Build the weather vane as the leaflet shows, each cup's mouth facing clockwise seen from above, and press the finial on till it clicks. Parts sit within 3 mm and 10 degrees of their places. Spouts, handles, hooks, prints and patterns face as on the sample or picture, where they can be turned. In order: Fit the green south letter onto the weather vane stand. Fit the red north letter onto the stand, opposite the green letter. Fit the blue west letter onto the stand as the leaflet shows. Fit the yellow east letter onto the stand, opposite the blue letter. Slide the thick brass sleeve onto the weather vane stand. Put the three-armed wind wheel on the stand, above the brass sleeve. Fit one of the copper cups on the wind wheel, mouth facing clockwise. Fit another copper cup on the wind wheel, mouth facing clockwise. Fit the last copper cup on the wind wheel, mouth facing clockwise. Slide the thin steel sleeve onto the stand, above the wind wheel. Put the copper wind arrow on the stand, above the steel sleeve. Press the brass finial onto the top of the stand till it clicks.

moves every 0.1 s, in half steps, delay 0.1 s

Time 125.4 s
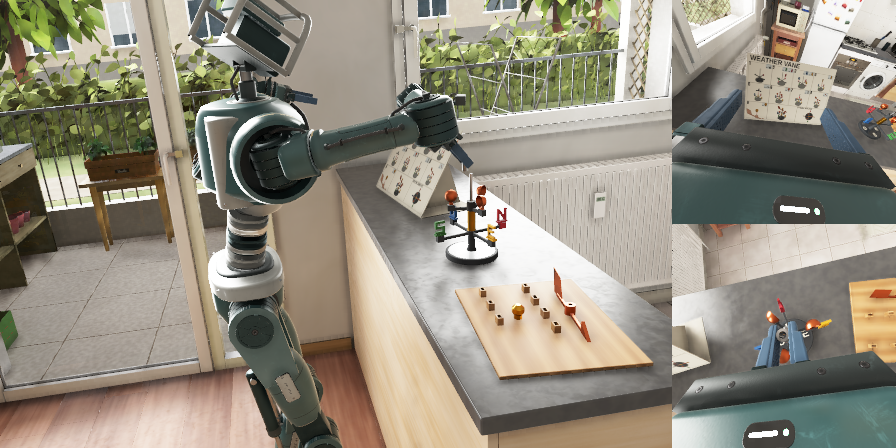C519 R576591599560579511518500402014e541546518 L480558734595528515515501401110e393600690

R517504502
R510508501
R503510500
R499510501
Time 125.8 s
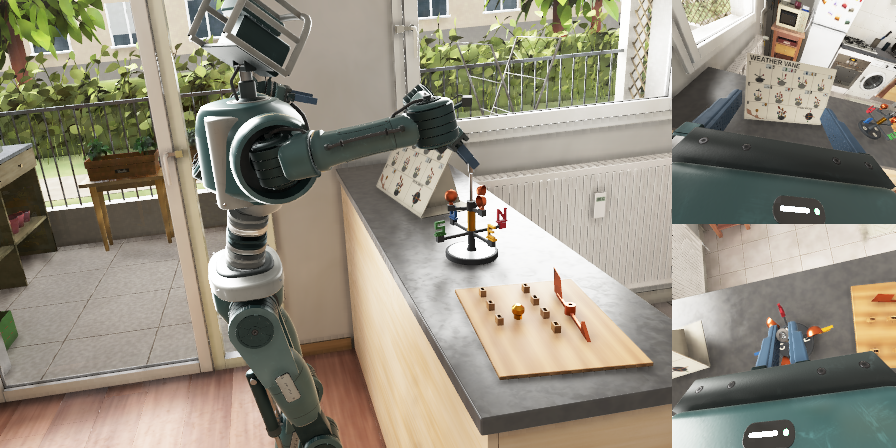C519 R579592600560579511518500402014e541547518 L480558734595528515515501401110e393600690

R499512501
R500514500e500500500
R500514500
R500508500
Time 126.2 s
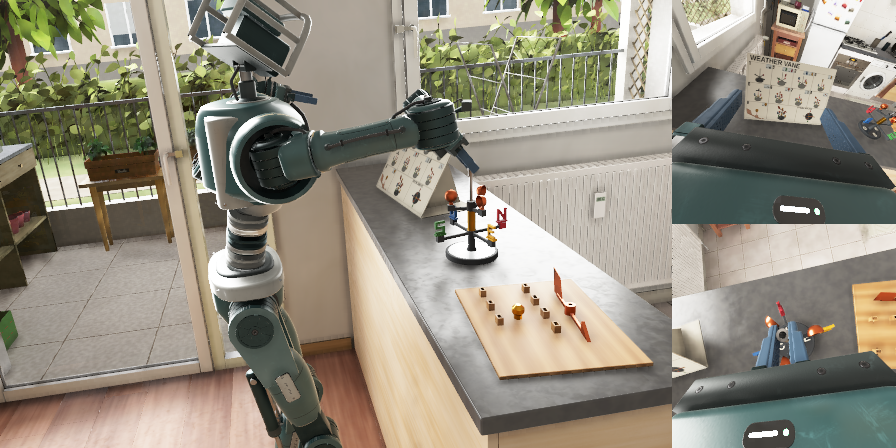C519 R579595600560579511518500402014e541548518 L480558734595528515515501401110e393600690

hold
hold
hold
R500512500
R500528500
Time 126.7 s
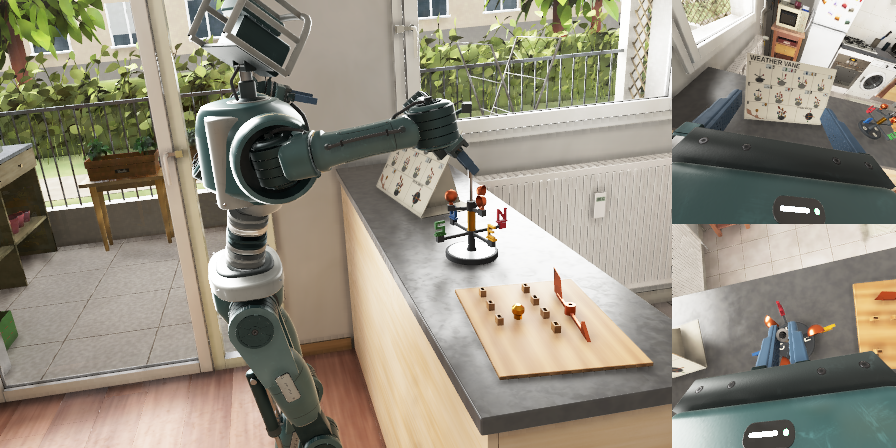C519 R579596600561579511518500402014e541548518 L480558734595528515515501401110e393600690

R500544500
R501552501
R500552500
R500544500
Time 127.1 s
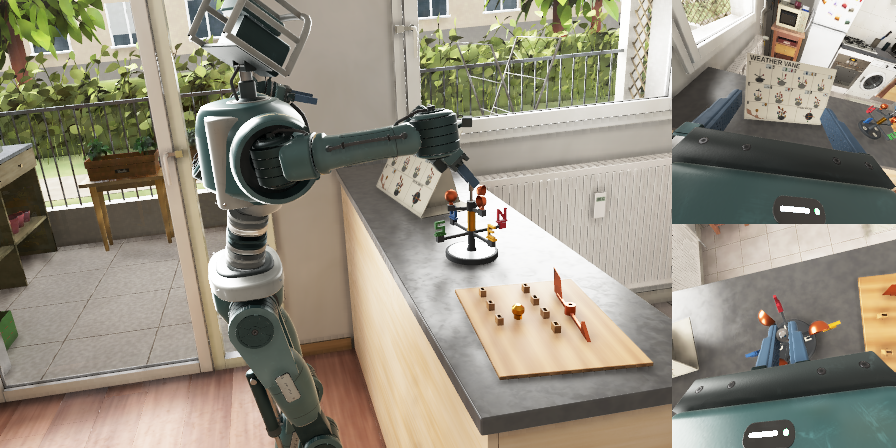C519 R579605600560579511518500402014e542553519 L480558734595528515515501401110e393600690

R500534500
R500522500
R500510500
hold
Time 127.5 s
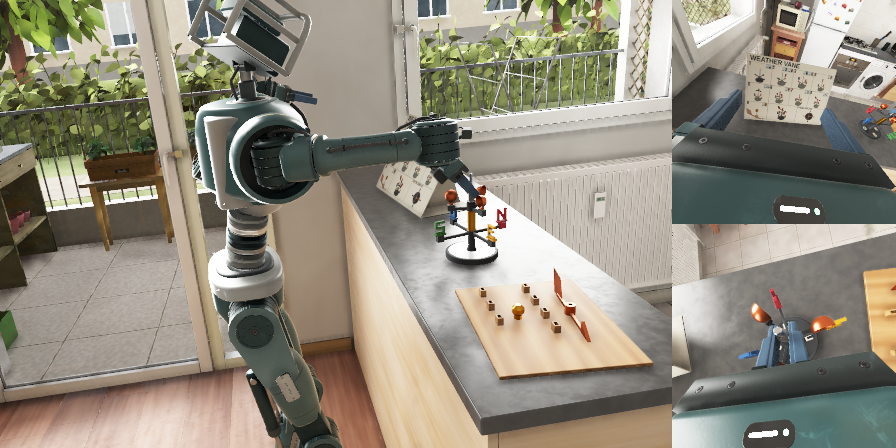C519 R579611600561579512518500402014e542557519 L480558734595528515515501401110e393600690

hold
R500508500499500501516
hold
hold
L501500501
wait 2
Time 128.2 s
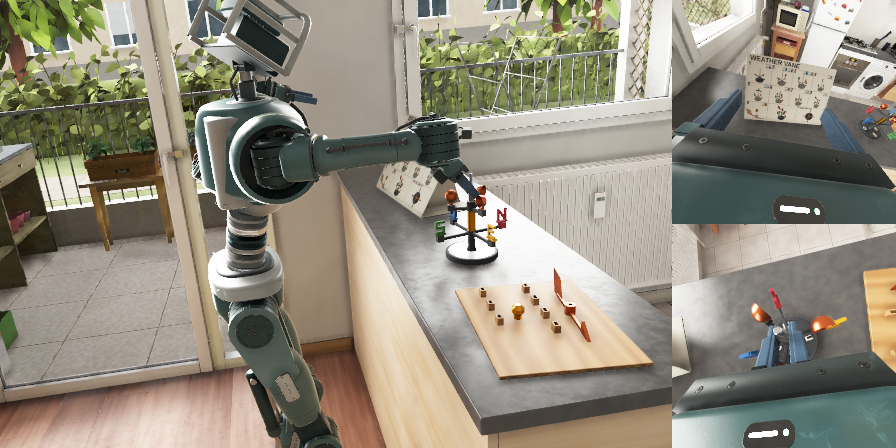C519 R578612600560579511518500402019e542557519 L480558734595528515515501401110e393600690

hold
hold
hold
hold
R491486497
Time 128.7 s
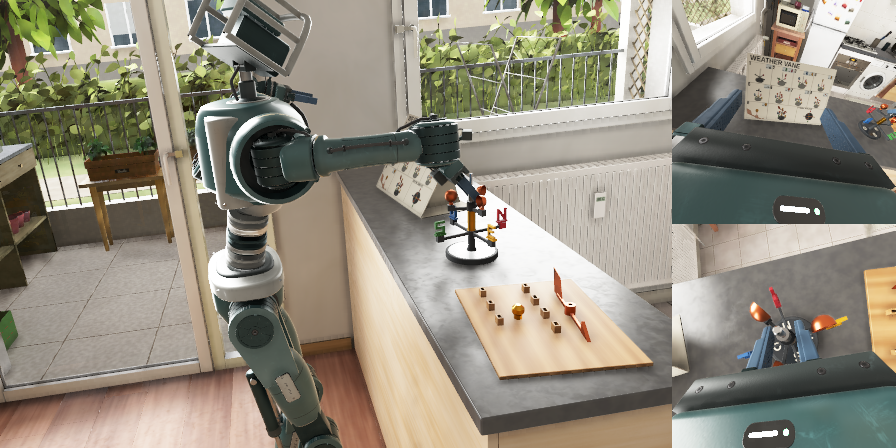C519 R579612600560579511518500402030e542557519 L480558734595528515515501401110e393600690

R479470494
R466456487e495470482
R461454475
R472474442
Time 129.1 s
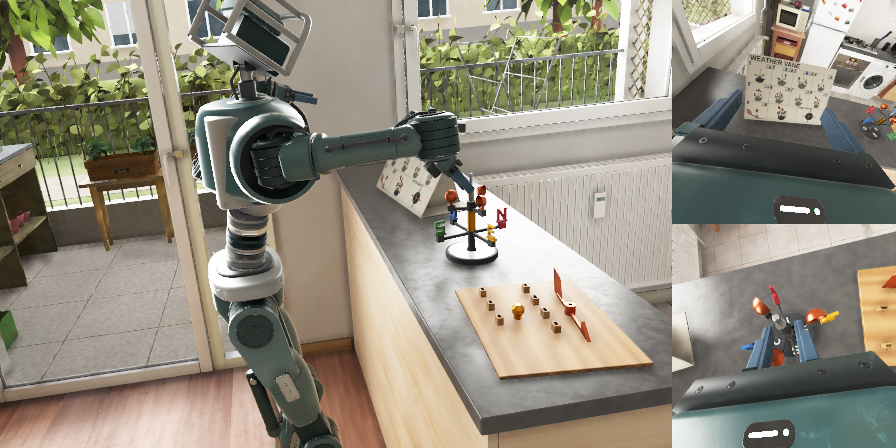C519 R573605598560579511518500402030e542554517 L480558734595528515515501401110e393600690

R489502408500502503505
R500518391
R503522388500502503500e455512390
R509524391e447508396
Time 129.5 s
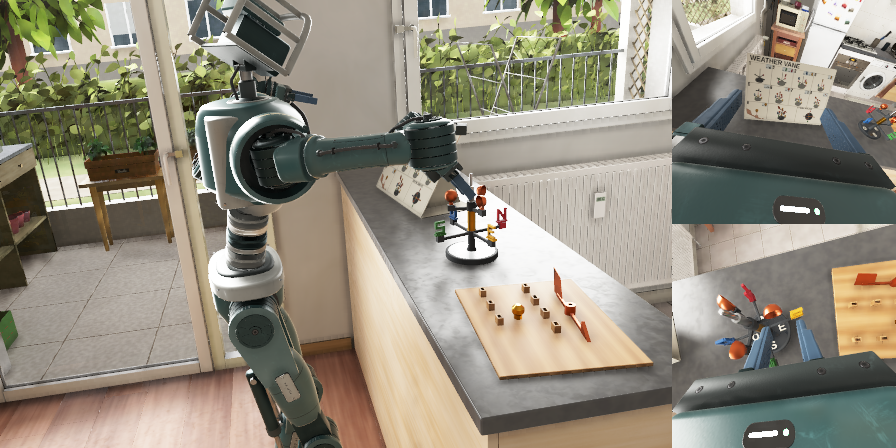C519 R571605579560579511517501402035e537553501 L480558734595528515515501401110e393600690

R517524393499502501500
R526526396500502503500
R533530397500502503500
R543530401
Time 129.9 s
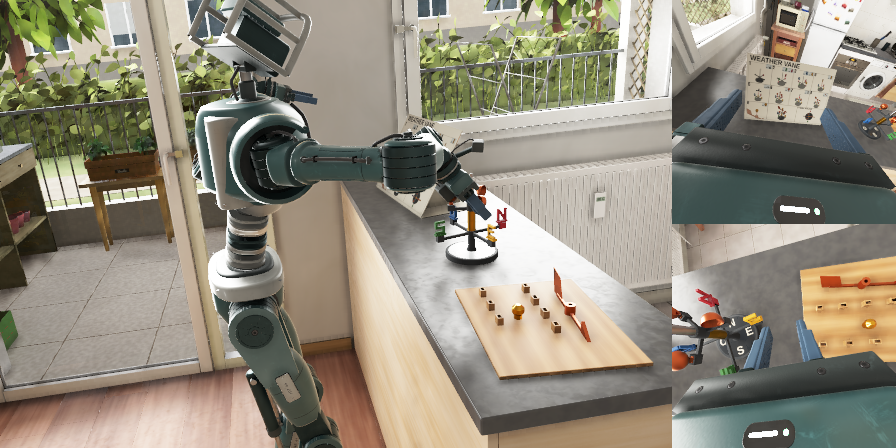C519 R576610556559580510516501401035e525556480 L480558734595528515515501401110e393600690

R547530405499502501500
R555530409500502503500e459508465
R557530411500502503500e471504478
R560530414e480504484
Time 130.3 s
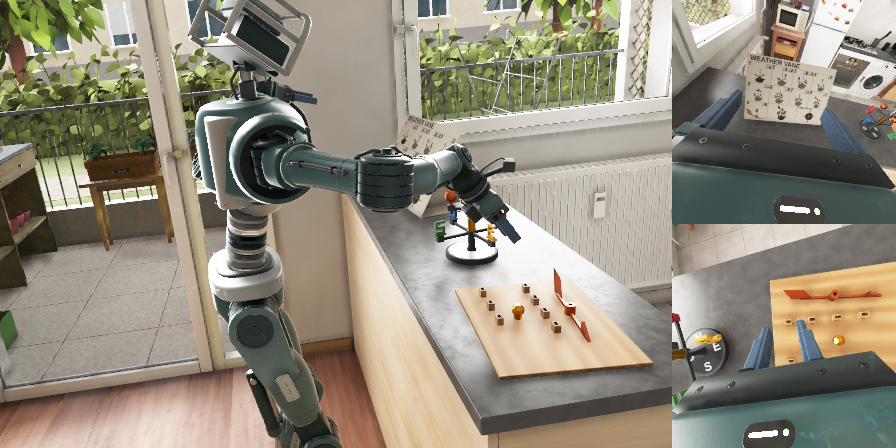C519 R586617536558581509515501401035e514560469 L480558734595528515515500401110e393600690

R561532417500502500500
R559532418499502501500
R556534421500502503500
R544540437
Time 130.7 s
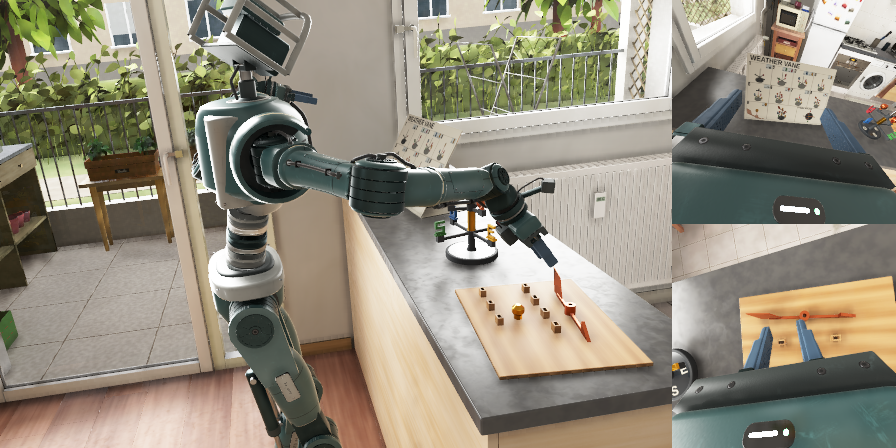C519 R599624518557582508514500401035e511561467 L480558734595528515515501401110e393600690

R531546458500502500500
R516540480
R505532494
R500518500
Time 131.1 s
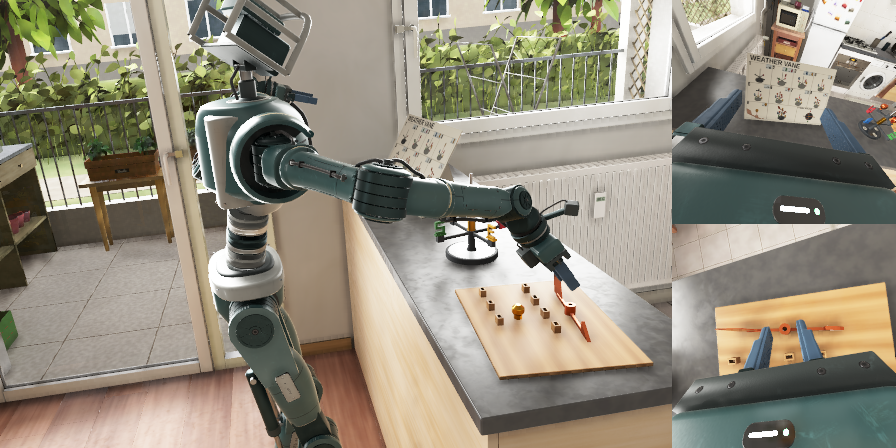C519 R605633510557582508513501401035e512564468 L480558734595528515515501401110e393600690

hold
R500500500
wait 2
R503512503
R505526507
